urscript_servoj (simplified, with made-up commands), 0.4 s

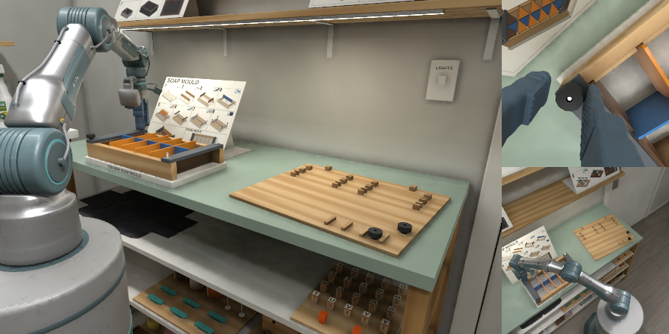R joints -21 48 58 0 74 -88, 686 251 99, 0 1 -100, -94 -33 0, 38. Torso joints 104. Base. Camera -398 -600 359, 89 34 -30, 35 -94 1
servoj([-0.3633, 0.8307, 1.0181, 0.0060, 1.2869, -1.5442])
rq_move(147)
set_torso([0.104])
set_base([0.000, 0.000, 0.0000])

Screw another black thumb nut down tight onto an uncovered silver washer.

servoj([-0.3501, 0.8557, 0.9720, 0.0007, 1.3130, -2.3778])
set_base([0.000, 0.000, 0.0001])
